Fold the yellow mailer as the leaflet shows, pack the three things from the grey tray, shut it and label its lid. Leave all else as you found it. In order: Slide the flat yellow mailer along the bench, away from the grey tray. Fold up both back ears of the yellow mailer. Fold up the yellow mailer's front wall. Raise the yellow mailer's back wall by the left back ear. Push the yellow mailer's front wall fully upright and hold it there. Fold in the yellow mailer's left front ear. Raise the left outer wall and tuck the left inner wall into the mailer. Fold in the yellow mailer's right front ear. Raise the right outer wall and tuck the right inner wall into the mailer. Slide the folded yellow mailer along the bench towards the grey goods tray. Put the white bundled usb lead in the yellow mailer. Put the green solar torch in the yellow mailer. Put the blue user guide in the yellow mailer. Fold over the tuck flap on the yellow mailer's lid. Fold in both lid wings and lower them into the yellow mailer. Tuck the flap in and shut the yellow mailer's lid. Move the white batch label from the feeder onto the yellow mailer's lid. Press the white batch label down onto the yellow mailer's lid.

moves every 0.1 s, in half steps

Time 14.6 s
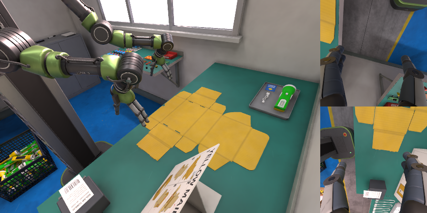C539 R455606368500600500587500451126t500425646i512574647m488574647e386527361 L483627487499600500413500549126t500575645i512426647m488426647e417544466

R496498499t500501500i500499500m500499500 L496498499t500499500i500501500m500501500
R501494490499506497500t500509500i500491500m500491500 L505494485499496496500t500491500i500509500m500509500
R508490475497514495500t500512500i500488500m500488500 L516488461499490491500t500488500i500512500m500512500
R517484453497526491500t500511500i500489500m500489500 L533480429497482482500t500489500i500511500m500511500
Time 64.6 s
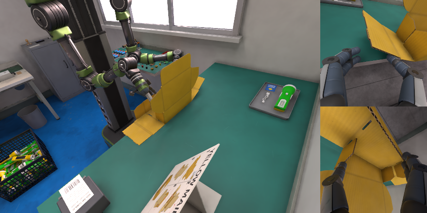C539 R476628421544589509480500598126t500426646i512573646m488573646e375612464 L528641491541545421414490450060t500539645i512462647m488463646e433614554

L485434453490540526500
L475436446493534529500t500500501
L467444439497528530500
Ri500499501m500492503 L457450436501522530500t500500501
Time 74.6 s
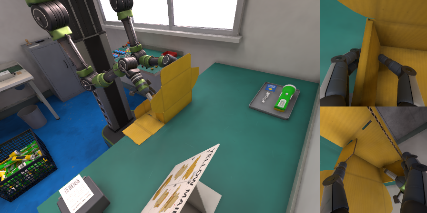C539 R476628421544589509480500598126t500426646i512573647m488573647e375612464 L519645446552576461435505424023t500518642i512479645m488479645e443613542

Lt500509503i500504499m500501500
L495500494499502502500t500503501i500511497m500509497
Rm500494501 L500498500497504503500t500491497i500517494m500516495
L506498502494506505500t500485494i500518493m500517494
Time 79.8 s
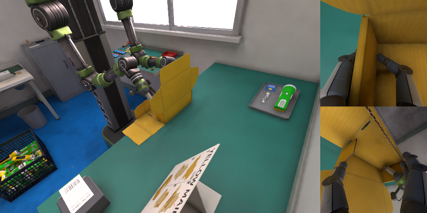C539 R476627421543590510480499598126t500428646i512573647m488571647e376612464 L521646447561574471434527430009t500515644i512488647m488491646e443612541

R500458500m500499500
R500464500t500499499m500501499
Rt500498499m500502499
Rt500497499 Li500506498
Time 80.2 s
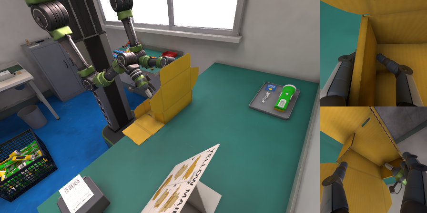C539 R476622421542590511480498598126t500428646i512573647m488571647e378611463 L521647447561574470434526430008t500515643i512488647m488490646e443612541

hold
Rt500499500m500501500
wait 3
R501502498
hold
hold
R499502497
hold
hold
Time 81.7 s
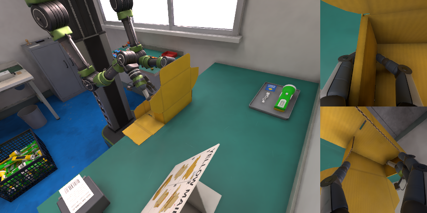C539 R474621421545589509499490600108t500437646i512562647m488562647e379611463 L521647447561574471434527430004t500512642i512489647m488492645e443612541

R452468493536606478500t500511499i500490499m500489499
R445466493535608463500t500511500i500490500m500489500 Lt500483492
R442466492536606446500t500512500i500488500m500488500
R440466492538602439500t500513500i500488500m500487500
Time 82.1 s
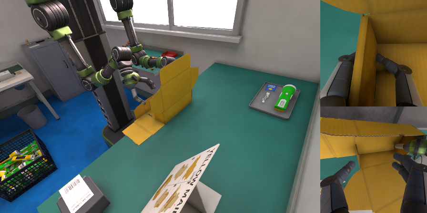C539 R468616420558582498544471585087t500448645i512552647m488551647e375612465 L521647447561574471434527430004t500512642i512489647m488493645e443612541

R440472490544598434500t500512500i500489500m500489500
R442482490549594436500t500503500i500498500m500498500
R445498489561590439500t500512498i500491499m500491499
R449512490572586445500t500502500i500499500m500499500
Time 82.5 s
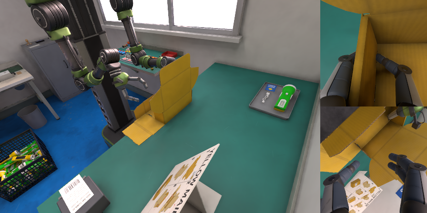C539 R458612418578558476562431537064t500460645i512541647m488540646e361614470 L521647447561574471434527430004t500512642i512489647m488493645e443612541

R451522489583582450500t500510499i500492500m500492500
R453524489590580453500t500497501i500500501m500501501
R457524491593576458500m500501500
R457522491596574461500i500501500
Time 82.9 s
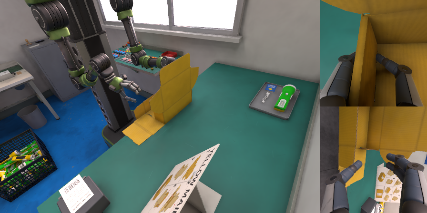C539 R451615416579550466544414475057t500463645i512537647m488537647e354614475 L521647447561574471434527430004t500512642i512489647m488493645e443612541

R459522491599572466500
R459522489600572469500
R459522489602574475500
R457524489602574482500
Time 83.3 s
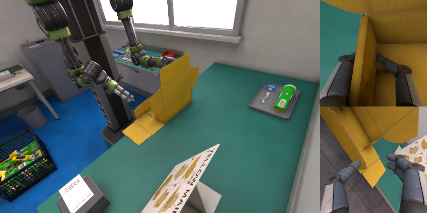C539 R444618414574556464508438422059t500461646i512538647m488538646e352613478 L521647447561574471434527430004t500512642i512489647m488493645e443612541

R464528487603574493500
R471538485602572503500
R485552483601574511500
R491568481597572518500
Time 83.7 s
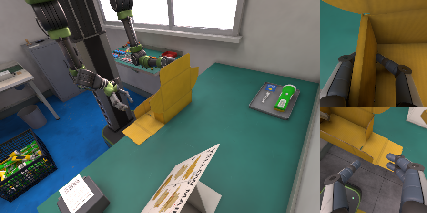C539 R439624412561574472471488405059t500461646i512538647m488538646e355614477 L521647447561574471434527430004t500512642i512489647m488493645e443612541

R501584475581564517500
R510588468562550515500
R530570457541532511500
R550540449527514506500
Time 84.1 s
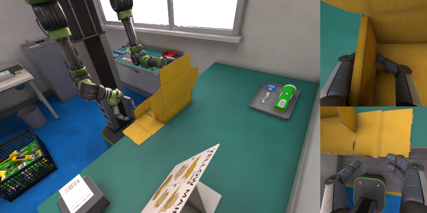C539 R440637408548587488443520420059t500461646i512538647m488538646e359614471 L521647447561574471434527430004t500512642i512489647m488493645e443612541

R569516453515504505500
R580504464511500506500
R585500489508500507500
R586496514508500509500
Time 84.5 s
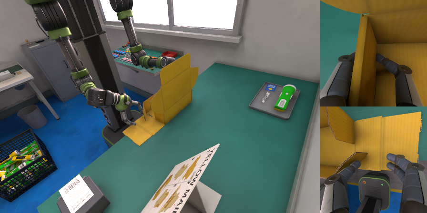C539 R452640402545589494441524423059t500461646i512538647m488538646e367613460 L521647447561574471434527430004t500512642i512489647m488493645e443612541

R573490540507502513500
R559484560503504516500t500499500
R535480574502504520500
R516476574502504520500t500498500
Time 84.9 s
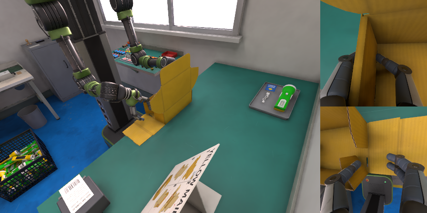C539 R461638408538592496439522424059t500462646i512538647m488538646e372612458 L521647447561574471434527430004t500512642i512489647m488493645e443612541

R506470542499502510500
R497462501496502499500
R482456465487502489500
R466450449478502483500
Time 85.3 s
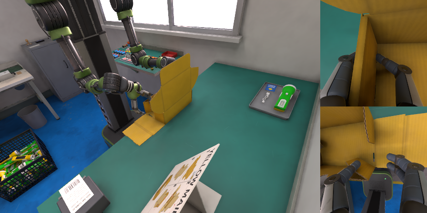C539 R462632413535594494437518425060t500461646i512538647m488538646e372612459 L521647447561574471434527430004t500512642i512489647m488493645e443612541

R455452450472502483500
R454458460473502485500
R466470475480502490500
R481484486489502494500t500501500
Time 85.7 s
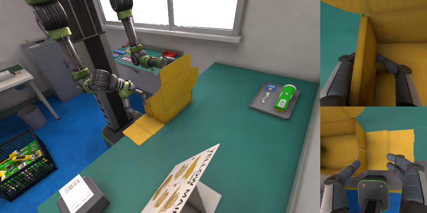C539 R456625406542589481437513423060t500460646i512538647m488538646e368613461 L521647447561574471434527430004t500512642i512489647m488493645e443612541

hold
hold
R498500499
hold
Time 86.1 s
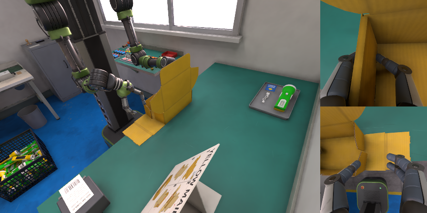C539 R455625405543588479437512423060t500461646i512538647m488538646e367613462 L521647447561574471434527430004t500512642i512489647m488493645e443612541

hold
R475508500489500494500
R448520498477498486500
R413536498463498478500
R393548494453496470500
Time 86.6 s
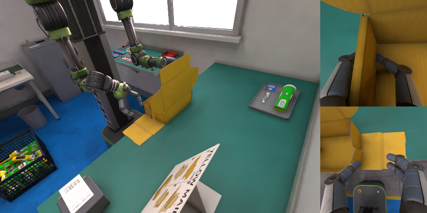C539 R449627404548583471438509422060t500461646i512538647m488538646e361614469 L521647447561574471434527430004t500512642i512489647m488493645e443612541

R387564487452496466500
R389580480455494463500
R405594474461494463500
R424602470469496465500
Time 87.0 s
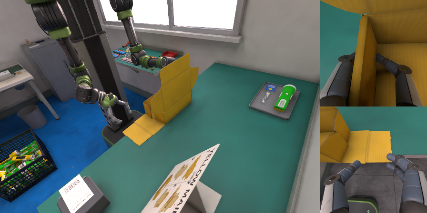C539 R432638401564563455442501419059t500461646i512538647m488538646e350612489 L521647447561574471434527430004t500512642i512489647m488493645e443612540

R458598468479498474500
R487590469
R517566466494500494500
R533540462
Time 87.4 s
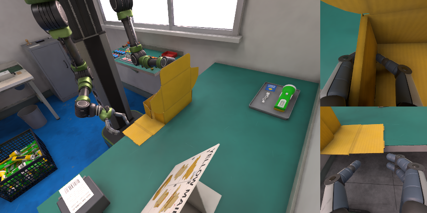C539 R428652396571551451443501418059t500461646i512538647m488538646e353612490 L521647447561574471434527430004t500512642i512489647m488493645e443612541

R537504463499496497500
R533474468499492496500
R526446479503484490500
R522428490508476488500
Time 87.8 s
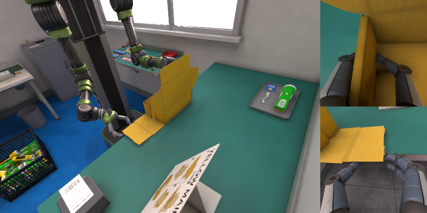C539 R433651391574549453446502416059t500461646i512538647m488538646e354613483 L521647447561574471434527430004t500512642i512489647m488493645e443612541

R526420498514468483500
R532420504520462483500
R542424513525460487500t500499500
R551428524530460491500
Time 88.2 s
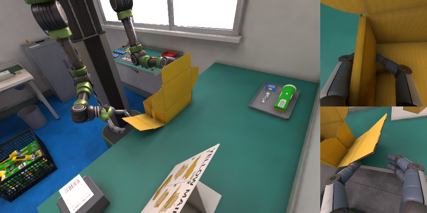C539 R437640391583546469460512409059t500462646i512538647m488538646e358614473 L521647447561574471434527430004t500512642i512489647m488493645e443612541

R558436537533466496500
R561442546534474500500
R565452554532482506500
R566462558531486510500
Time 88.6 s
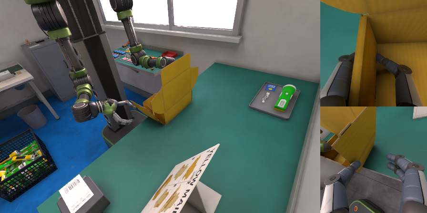C539 R448629399588548494478530407059t500461646i512538647m488538646e361614465 L521647447561574471434527430004t500512642i512489647m488493645e443612541

R560474557527490513500
R550484549524492512500t500498500
R533492535
hold
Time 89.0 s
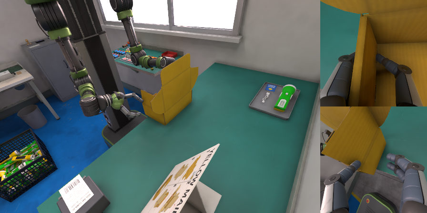C539 R456626407584554505480541411059t500461645i512538647m488538646e363613463 L521647447561574472434527430003t500512642i512489647m488493645e443612541

R506498508504500501500
hold
hold
Rt500496500
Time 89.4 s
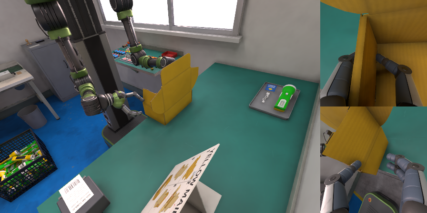C539 R457626408584554507480542412058t500463645i512538647m488538646e364613463 L521647447561574471434527430004t500512642i512489647m488493645e443612541

R492502491501502503500
R478506476505502506500
R460512454508504509500t500496501
R443520434513506512500
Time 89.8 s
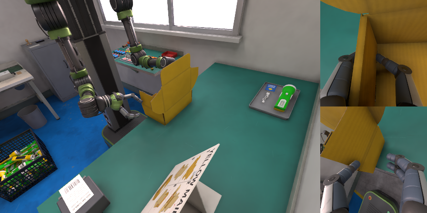C539 R453627404582556507477544413061t500459646i512538647m488538646e364613461 L521647447561574471434527430004t500512642i512489647m488493645e443612540

R437530419516508516500
R440540410519508519500
R463544404522508517500
R495542404520506515500t500502500
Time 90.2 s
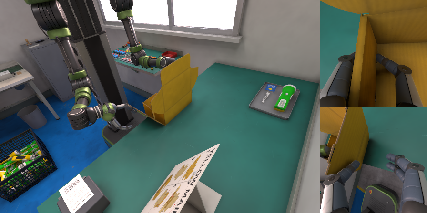C539 R445633389577562510470551419062t500458646i512538647m488538646e366612452 L521647447561574472434527430004t500512642i512489647m488493645e443612541

R529532408519504512500
R559518414516504509500
R576498438513502506500
R582480471511500504500
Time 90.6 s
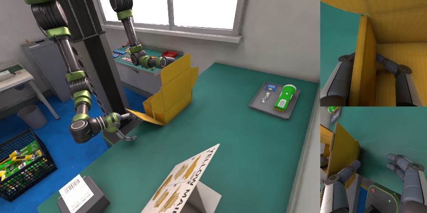C539 R454636377575565515466557425060t500460646i512538647m488538646e372606436 L521647447561574472434527430003t500512642i512489647m488493645e443612541

R584466512512498502500
R582460545511498499500
R580460567509498499500
R578464579506498495500t500501499
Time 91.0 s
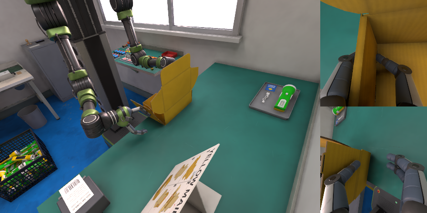C539 R466630383574564520467561428060t500460646i512538647m488538646e378604434 L521647447561574472434527430004t500512642i512489647m488493645e443612541

R575470580499498496500
R569474574494500494500
R563482568487502496500
R557490564479506502500
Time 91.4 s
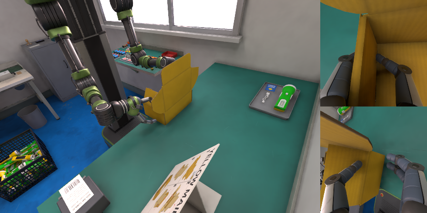C539 R477626394576563517468559426055t500466644i512538647m488538646e379606441 L521647447561574471434527430004t500512642i512489647m488493645e443612541

R550504560472510510500t500496501
R542518553465514516500t500494501
R530530543462518522500t500494501
R519538533462520522500
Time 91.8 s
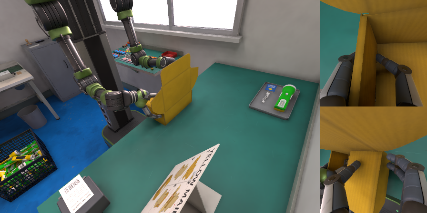C539 R484629402571571500458542419061t500460645i512538647m488538646e379609449 L521647447561574472434527430003t500512642i512489647m488493645e443612541

R510542522465520518500
R503548516468518515500
R501548511471516512500
R500544508476512509500t500501500
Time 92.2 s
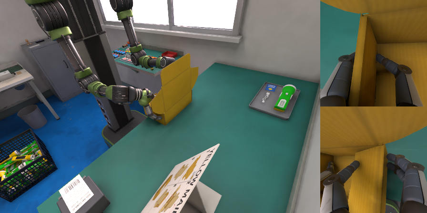C539 R484636404564575480447524418062t500458646i512538647m488538646e376611456 L521647447561574472434527430004t500512642i512489647m488493645e443612541

R499534504483508507500
hold
R500510500495502503500t500502500
R500504500t500503500
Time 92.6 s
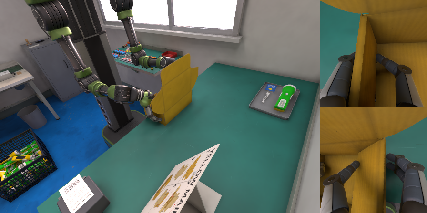C539 R484639404561575475445518419062t500459645i512538647m488538646e374612459 L521647447561574472434527430003t500512642i512489647m488493645e443612541

hold
hold
Rt500503500
R498502499497502501500t500501500i500496500m500496500
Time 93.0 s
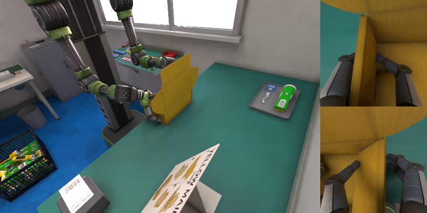C539 R484640404561575474444517419060t500460645i512538647m488538646e374612459 L521647447561574472434527430003t500512642i512489647m488493645e443612541

R495512503491510510500t500500501i500495500m500495500
R492520504483520515500t500499500i500495500
R492524506478526523500i500495500m500495500
R492522506476528522500i500495500m500495500
